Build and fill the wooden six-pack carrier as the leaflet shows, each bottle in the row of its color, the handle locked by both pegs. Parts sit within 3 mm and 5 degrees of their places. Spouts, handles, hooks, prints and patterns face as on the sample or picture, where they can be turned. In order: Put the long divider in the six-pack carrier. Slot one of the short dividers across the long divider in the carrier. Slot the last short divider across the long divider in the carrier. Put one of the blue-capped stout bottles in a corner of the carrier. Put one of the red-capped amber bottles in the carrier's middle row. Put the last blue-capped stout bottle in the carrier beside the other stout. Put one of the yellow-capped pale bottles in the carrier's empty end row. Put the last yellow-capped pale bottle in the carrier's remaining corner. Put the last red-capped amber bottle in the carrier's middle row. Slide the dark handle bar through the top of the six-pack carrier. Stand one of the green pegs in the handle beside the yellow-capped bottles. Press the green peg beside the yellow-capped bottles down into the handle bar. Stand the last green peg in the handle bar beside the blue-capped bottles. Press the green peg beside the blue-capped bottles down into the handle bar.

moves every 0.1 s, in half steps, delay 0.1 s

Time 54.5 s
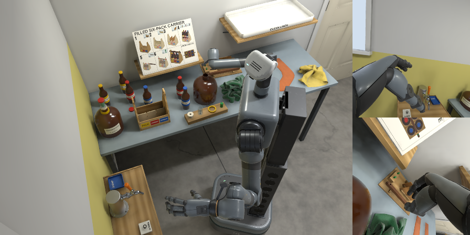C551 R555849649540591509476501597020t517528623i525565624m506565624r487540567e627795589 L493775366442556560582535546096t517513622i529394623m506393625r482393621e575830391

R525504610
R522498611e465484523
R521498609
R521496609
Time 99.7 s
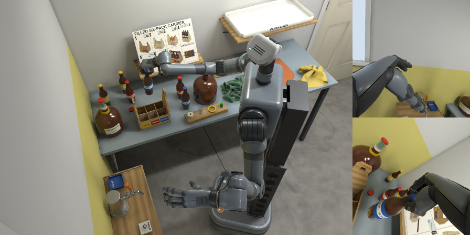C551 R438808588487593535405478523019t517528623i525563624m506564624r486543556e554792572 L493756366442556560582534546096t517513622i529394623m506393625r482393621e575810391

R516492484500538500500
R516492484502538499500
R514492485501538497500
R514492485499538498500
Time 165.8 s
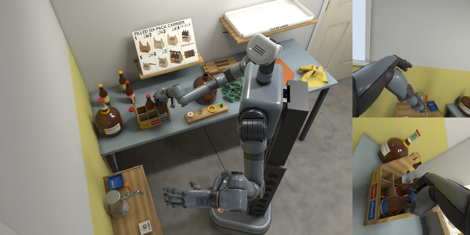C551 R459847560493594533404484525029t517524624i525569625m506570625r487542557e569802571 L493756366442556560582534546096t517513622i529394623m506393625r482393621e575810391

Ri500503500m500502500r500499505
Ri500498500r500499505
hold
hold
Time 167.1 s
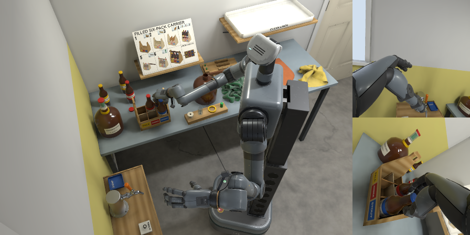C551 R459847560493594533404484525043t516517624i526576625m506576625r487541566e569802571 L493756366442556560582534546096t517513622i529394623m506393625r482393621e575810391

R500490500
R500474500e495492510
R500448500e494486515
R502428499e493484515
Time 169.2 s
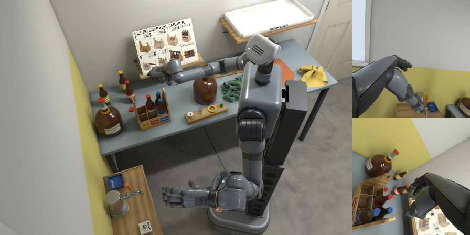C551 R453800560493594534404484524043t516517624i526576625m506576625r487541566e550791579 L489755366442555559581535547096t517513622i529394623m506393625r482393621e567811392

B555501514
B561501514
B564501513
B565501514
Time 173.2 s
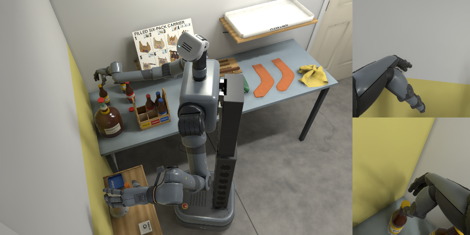C551 R352838603463593492430479568043t516517624i526576625m506576625r487541566e476795577 L436756367436556553576535555096t517513622i529394623m506393625r482393621e515811401

hold
R494510496t500505500i500495500m500495500
R491522493
R494536494500502500500t500505500i500495500m500495500
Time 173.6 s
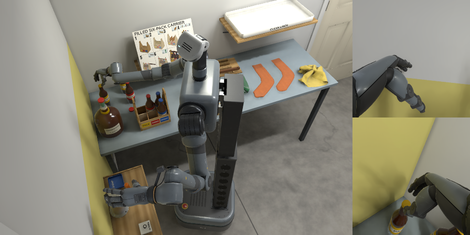C551 R351840602463593492430479568038t516520624i526574625m506574625r487541566e475795576 L436756367436556553576535555096t517513622i529394623m506393625r482393621e515811401

R499544498t500504500i500495500m500495500
R500540500t500504500i500496500m500495500
R500530500t500504500i500496500m500495500
R500516500t500504500i500496500m500495500
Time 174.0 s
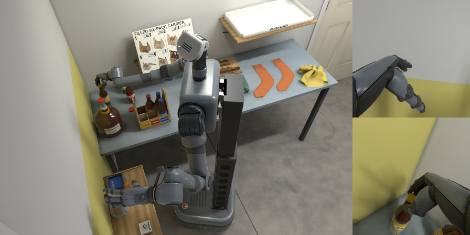C551 R350848602463593492431479569027t517525624i525568625m506567625r487541566e473795573 L436756367436556553576534555096t517513622i529394623m506393625r482393621e515811401

R502506499t500504500i500495500m500495500
Rt500499500i500495500m500499500
Rt501506498i500498499m500497498
Rt502518495i500493497m500492496r500500498
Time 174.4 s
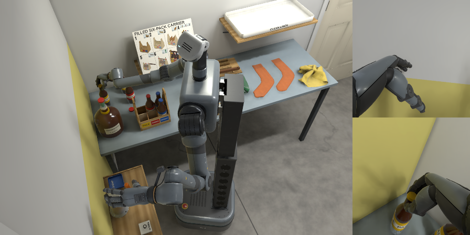C551 R351849602463593492431478569022t517526624i525565625m506564625r487541566e472795572 L436756367436556553576535555096t517513622i529394623m506393625r482393621e515811401

Rt503528491i499489496m500488495r500500497
Rt503528490i499487496m500486494
R500500500r500500497
Rr500500497
hold
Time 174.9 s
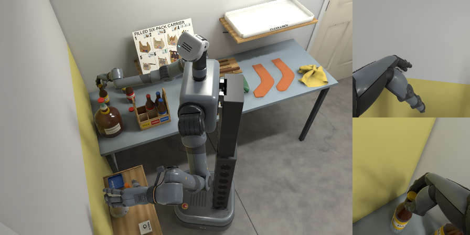C551 R351849602463593492431479569019t517529623i525565624m506564624r487541563e472795572 L436756367436556553576534555096t517513622i529394623m506393625r482393621e515811401

Rr500500497
hold
R500498500
R500488500t502526491r500501498
R502472499
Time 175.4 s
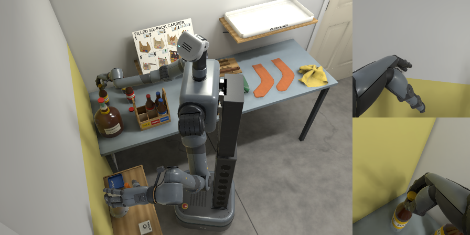C551 R351849602463593492431479569019t517529623i525564624m506564624r487541559e472795572 L436756367436556553576534555096t517513622i529394623m506393625r482393621e515811401

R506444498
R517418494501502502500t503526490r500501499
R533402486501504502500
R550402479500506500500e549512532
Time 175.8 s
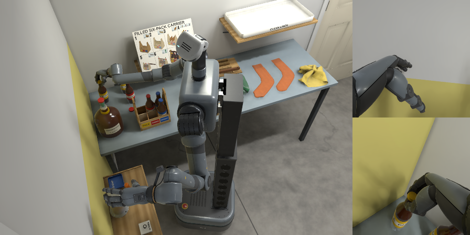C551 R353838601463593492432478570019t516528623i525563624m506564624r487542557e476796575 L436756367436556553576534555096t517513622i529394623m506393625r482393621e515811401

R561408475500508500500e552514528
R568418470500508500500e551518520
R574426468500508500500e548518511
R577428467500510500500e547516507
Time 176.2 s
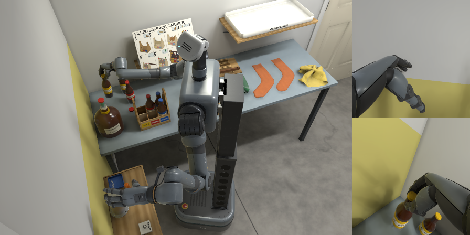C551 R366820595463593494436478573019t516529623i525564624m506564624r486542557e487800581 L436756367436556553576534555096t517513622i529394623m506393625r482393621e515811401

R579430464500510500500e542514505
R581432464499510498500e536514500
R581432464499512498500e529510498
R579432464500512500500e525508498
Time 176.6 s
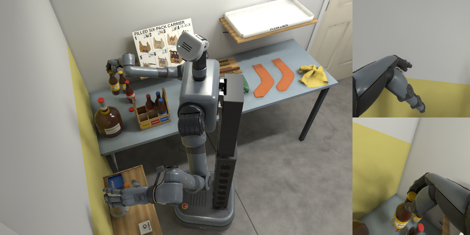C551 R383806588462593497441479578019t516529623i525564624m506564624r486542557e497804581 L436756367436556553576534555096t517513622i529394623m506393625r482393621e515811401

R579432464500510500500e518508498
R579432464499510498500e511506496
R581434464499510498500e505504496
R582442463501512497500
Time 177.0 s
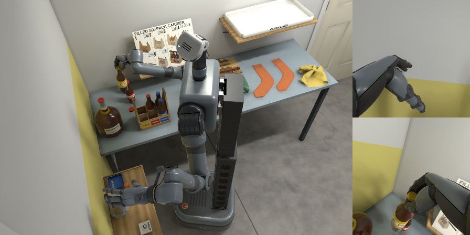C551 R402790580462593500448479583019t516529623i525564624m506564624r486542557e502805580 L436756367436556553576534555096t517513622i529394623m506393625r482393621e515810401

R586466462501512497500
R584496462500512500500
R564542471500508500500e568516489
R538578482499506498500e582514493
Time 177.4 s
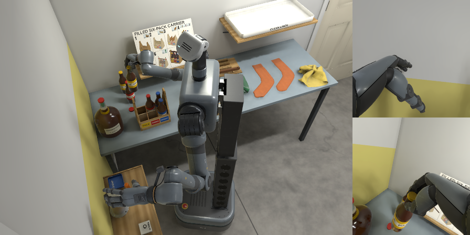C551 R418790573462593503455479587019t516529623i525564624m506564624r486542557e511809578 L436756367436556553576534555096t517513622i529394623m506393625r482393621e515811401

R519590493e580508493
R506584498e563504493
R500560500e543500496
R499534498e525500498
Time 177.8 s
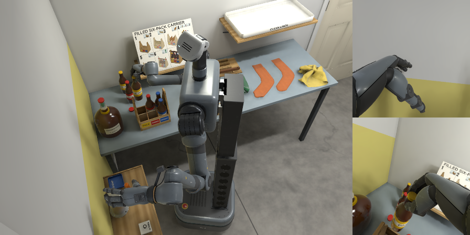C551 R421806572463593503456480588019t516529623i525564624m506564624r486542557e523809577 L436756367436556553576534555096t517513622i529394623m506393625r482393621e515811401

R501512497t505527490e510500499
Re504502501
hold
hold
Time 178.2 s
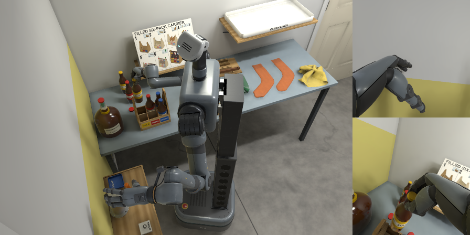C551 R420810572463593503456479587019t517529623i525564624m506564624r486542557e526809577 L436756367436556553576534555096t517513622i529394623m506393625r482393621e515811401

hold
hold
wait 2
R502494499
hold
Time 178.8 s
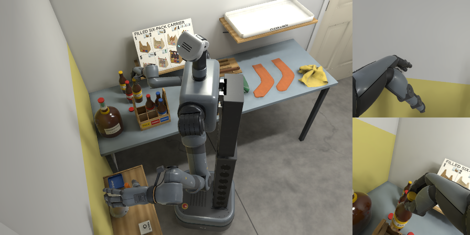C551 R420809572463593503456479587019t517529623i525564624m506564624r486542557e526809577 L436756367436556553576534555096t517513622i529394623m506393625r482393621e515811401

hold
hold
R504504492
R507514483
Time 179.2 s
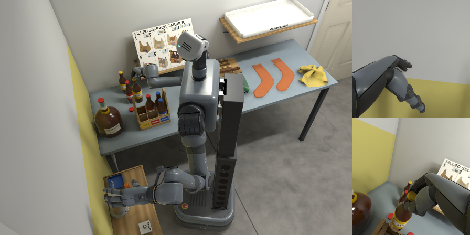C551 R420809572463593503456479587019t517529623i525564624m506564624r486542557e526809577 L436756367436556553576534555096t517513622i529394623m506393625r482393621e515811401

R508524474
R508530470
R509534471
R507538478
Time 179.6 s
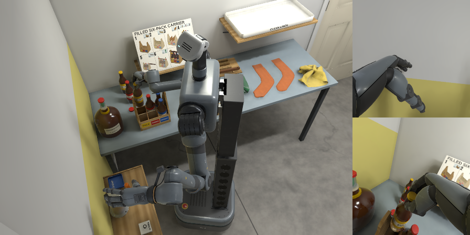C551 R422817565463593503456479587019t517529623i525564624m506564624r486542557e529810574 L436756367436556553576534555096t517513622i529394623m506393625r482393621e515811401

R504538488
R502538495e513498502
R502530499e508498506
R500522500e507498502
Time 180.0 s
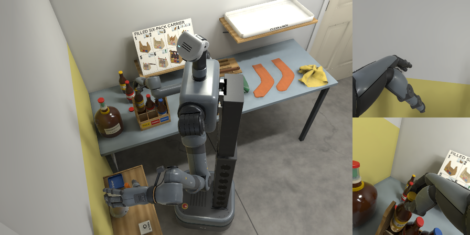C551 R423824564463593503456479588019t517529623i525564624m506564624r486542557e531810573 L436756367436556553576534555096t517513622i529394623m506393625r482393621e515811401

R500518500e506498500
R500516500
R503514501
R503508501
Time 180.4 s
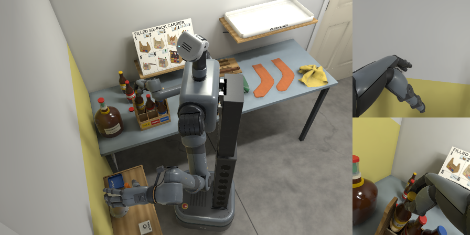C551 R422829564463593503456480587019t517529623i525564624m506564624r486542557e533810574 L436756367436556553576534555096t517513622i529394623m506393625r482393621e515811401

R502504499
Rt503527490m500487495
hold
hold
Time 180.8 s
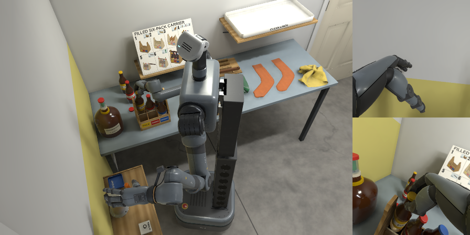C551 R422831564463593503456480587019t517529623i525564624m506564624r486542557e533810573 L436756367436556553576534555096t517513622i529394623m506393625r482393621e515811401

hold
R499504503497500499500
R498516505497500497500
R496526506497500497500
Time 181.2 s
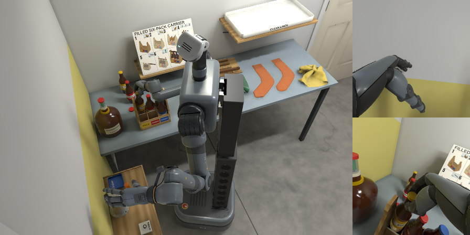C551 R422832564464593502456481588019t516529623i525564624m506564625r486542557e533810573 L436756367436556553576534555096t517513622i529394623m506393625r482393621e515811401

R495534504497500497500
R496540501497500497500
R497542499e500500500
R499536498e501498502
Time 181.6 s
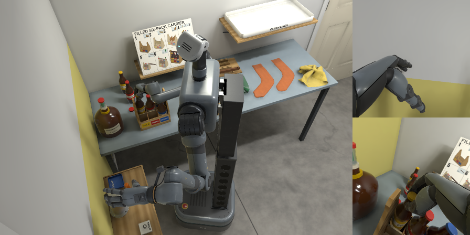C551 R421842565467594500456484588019t516529623i525564624m506564625r486542557e533810573 L436756367436556553576534555096t517513622i529394623m506393625r482393621e515811401

R499526498
R502518499
R502514499
hold
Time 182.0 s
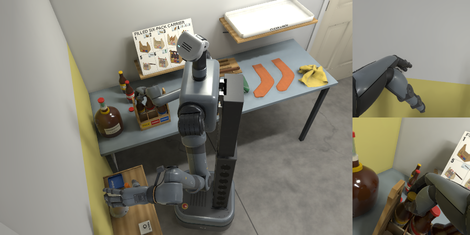C551 R421847565466594500456484588019t516529623i525564624m506564625r486542557e533810572 L436756367436556553576534555096t517513622i529394623m506393625r482393621e515811401

hold
R502498499
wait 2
R500502500t502514496i500494498m500493497
Rt500499500i500499500m500499500
Ri500501500m500501500
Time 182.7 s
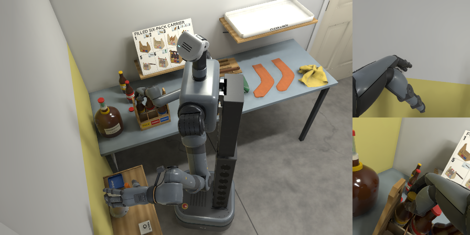C551 R421847565466594500456484588020t517527623i525564624m506564625r486542557e533810572 L436756367436556553576534555096t517513622i529394623m506393625r482393621e515811401

Rt500499500i500502500m500502500
Rt500499500i500502500m500502500
Rt500498500i500502500m500503500
Rt500492500i501508500m500508500r500499504
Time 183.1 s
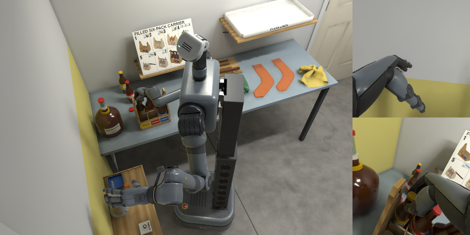C551 R421847565466594500456484588025t517525624i525567624m506567625r486542557e534810572 L436756367436556553576534555096t517513622i529394623m506393625r482393621e515811401

Rt500489500i501509500m500509500r500498506
Rt500493500r500498507
Rt500498500r500499505
Rr500500504
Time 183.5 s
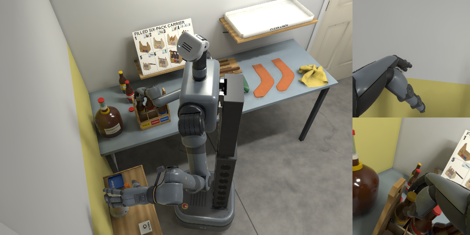C551 R421847565466594500456484588043t517516624i526575624m506576625r487540564e534810572 L436756367436556553576534555096t517513622i529394623m506393625r482393621e515811401

hold
hold
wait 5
R500488500
R499470503
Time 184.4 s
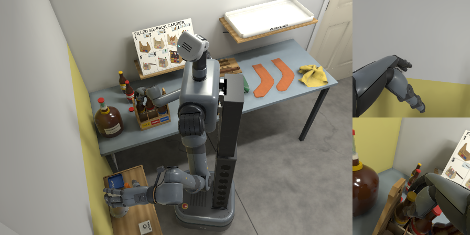C551 R421846565466594500456484588042t517517624i526576624m506576625r487540566e534810572 L436756367436556553576534555096t517513622i529394623m506393625r482393621e515811401

R494444508501496497500
R489424518502492495500e479494524
R476424542506484487500e464486542
R462438568511478482500e453476554
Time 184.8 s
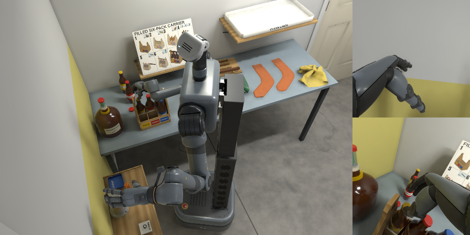C551 R419835568469595500451484586042t517517624i526576624m506576625r487540566e531810574 L436756367436556553576534555096t517513622i529394623m506393625r482393621e515811401

R454458580512472481500e453468559
R452474582512470481500e458464557
R452484582514470480500e461462554
R454488580517470481500e462458549
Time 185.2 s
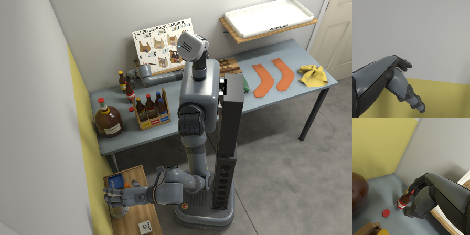C551 R410827585483598504432485572042t517517624i526576624m506576625r487540566e522804586 L436756367436556553576534555096t517513622i529394623m506393625r482393621e515811401

R454492580518472483500e465458546
R454494580518472485500
R454494582519470487500
R454494582519470489500
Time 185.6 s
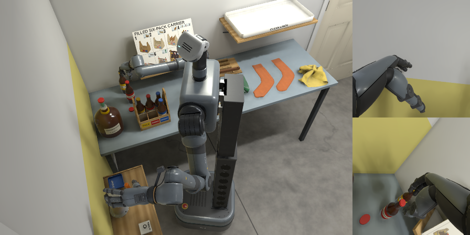C551 R400825603494599514417487553042t517517624i526576624m506576625r487540566e513795596 L436756367436556553576534555096t517513622i529394623m506393625r482393621e515811401

R455498579521470488500
R455502579522470490500
R455512579523470492500
R457524576523472492500
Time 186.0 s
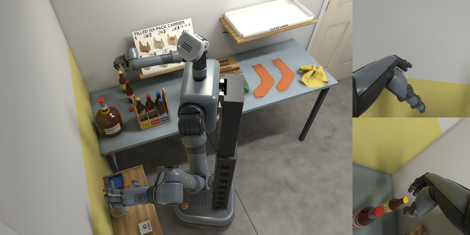C551 R390825621497596528406488531042t517517624i526576624m506576625r487540566e506786602 L436756367436556553576535555096t517513622i529394623m506393625r482393621e515811401

R465546563519476493500
R473562550516482497500
R486558526510488499500
R496542508
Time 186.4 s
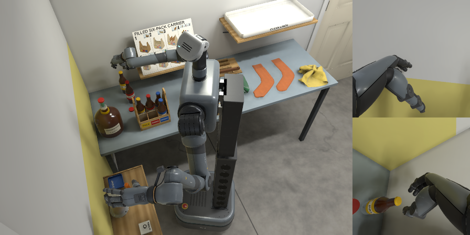C551 R383836634496591540401489513042t517517624i526576624m506576625r487540566e497784601 L436756367436556553576534555096t517513622i529394623m506393625r482393621e515811401

R500524500
hold
hold
hold
